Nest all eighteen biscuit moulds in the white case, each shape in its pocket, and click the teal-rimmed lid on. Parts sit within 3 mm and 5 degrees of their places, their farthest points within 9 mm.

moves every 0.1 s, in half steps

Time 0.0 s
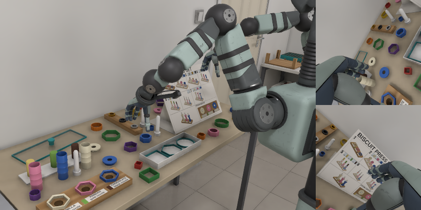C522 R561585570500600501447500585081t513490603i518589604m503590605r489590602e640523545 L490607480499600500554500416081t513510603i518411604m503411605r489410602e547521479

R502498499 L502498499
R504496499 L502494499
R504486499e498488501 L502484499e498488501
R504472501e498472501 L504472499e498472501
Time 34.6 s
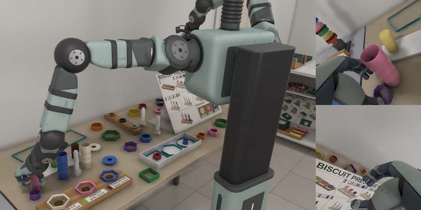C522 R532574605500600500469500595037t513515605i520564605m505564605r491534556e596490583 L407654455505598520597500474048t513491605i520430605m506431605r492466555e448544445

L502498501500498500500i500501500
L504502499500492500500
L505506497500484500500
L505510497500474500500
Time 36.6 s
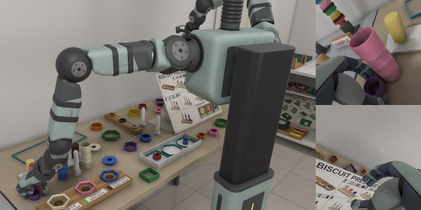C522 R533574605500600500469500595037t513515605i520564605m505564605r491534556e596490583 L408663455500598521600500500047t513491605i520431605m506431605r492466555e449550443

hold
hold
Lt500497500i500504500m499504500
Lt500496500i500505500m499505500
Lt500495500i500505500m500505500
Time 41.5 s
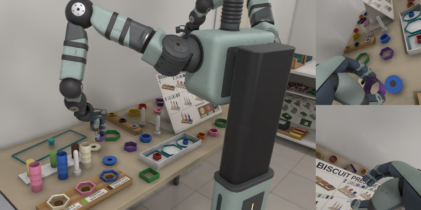C522 R533574605500600500469500595037t513515605i520564605m505564605r491534556e596491583 L454631502520598497485500401029t513483605i521443605m506441606r492464547e445522487

L563500565502538499500
L570500564501538498500
L577500567500538500500
L587498569500536500500t501487497m499508497
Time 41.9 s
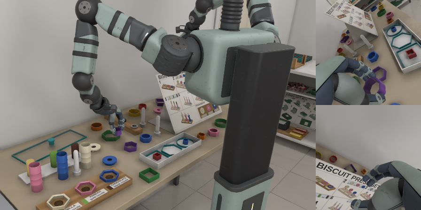C522 R532574605500600500469500595037t513515605i520564605m505564605r491534556e596490583 L469632516519598492458501409029t513483605i521443605m506441606r492464547e448521502

L593494569500528500500
L599492564500514500500
L600490560500504500500
L601490554
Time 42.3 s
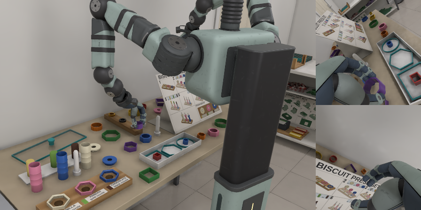C522 R533574605500600500469500595037t513515605i520564605m505564605r491534556e596490583 L489630530518598490449501414029t513483605i520443605m505441605r492464547e456520517

L602490552
L602488552
L602490552
L602494552
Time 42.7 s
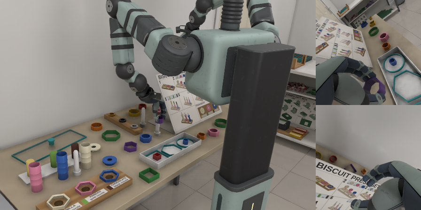C522 R533574605500600500469500595037t513515605i520564605m505564605r491534556e596490583 L510629542518598490450501414029t513483605i520443605m505441605r492464547e467519530

L600502550500500500500
L598514549
L593536546
L584558541e551558549
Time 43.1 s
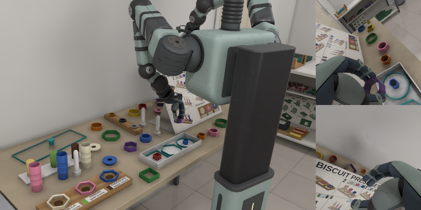C522 R533574605500600500469500595037t513515605i520564605m505564605r491534556e596490583 L531634553518598490449500414029t513483605i520443605m505441605r492464547e486522544

L566574532e506586531
L541584524e490600520
L522580512
L512562503e498568508
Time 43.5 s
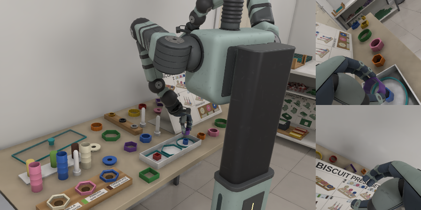C522 R533574605500600500469500595037t513515605i520564605m505564605r491534556e596490583 L539651557518598490449501414029t513483605i520443605m505441605r492464547e487541549

L504540499e487544501
Le490520497
hold
hold
hold
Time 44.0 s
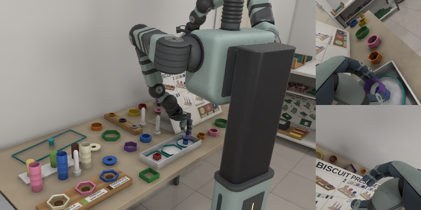C522 R533574605500600500469500595037t513515605i520564605m505564605r491534556e596490583 L539654557518598490449501414029t514483605i520443605m505441605r492464547e486547549

hold
L499500498t499488498
hold
L499500498
hold
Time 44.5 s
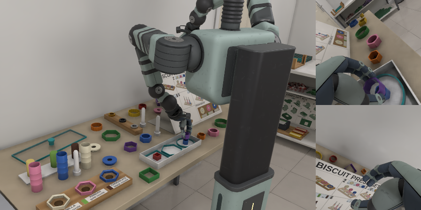C522 R533574605500600500469500595037t513515605i520564605m505564605r491534556e596490583 L539654557518598490449501414029t513484605i520443605m505441605r492464547e486547549

hold
L503502497499502502500
L505504497
L504508499
L502512499
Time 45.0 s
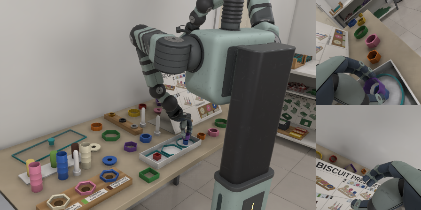C522 R533574605500600500469500595037t513515605i520564605m505564605r491534556e596490583 L539656557517598490449500414029t513484605i520444605m505441605r492464547e487548549

L501516498
L501520498
L501522498
L501520498
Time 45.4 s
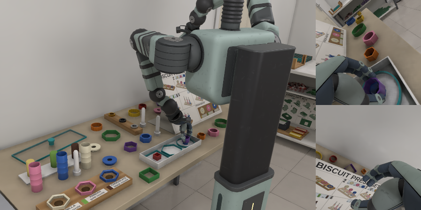C522 R533574605500600500469500595037t513515605i520564605m505564605r491534556e596490583 L539659557517598490449500414029t513484605i520444605m505441605r492464547e487552549

L499514498
L499508498
L501502498
hold
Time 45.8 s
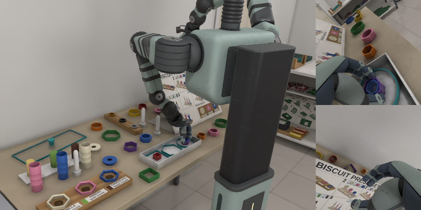C522 R533574605500600500469500595037t513515605i520564605m505564605r491534556e596490583 L539662557517598490449500414029t513484605i520444605m505441605r492464547e487554549

hold
hold
R520514512 L501500498t501490498i499503499m500505498
R540532527 L501502498500498500500t500497500i500501500m500502500
R561550543 Lt500501500i500499500m500499500
